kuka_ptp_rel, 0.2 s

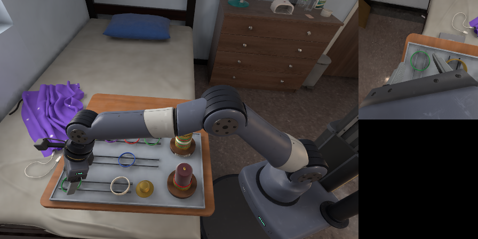R joints 19 61 37 13 58 149, 760 -190 57, 45 5 -89, 14 -99 1, 75. Torso joints 383. Base. Camera 566 165 644, -27 -62 -74, -94 33 7

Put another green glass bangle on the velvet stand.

PTP_REL {A1 -0.02, A2 0.95, A3 -1.61, A4 -0.10, A5 0.64, A6 0.20}
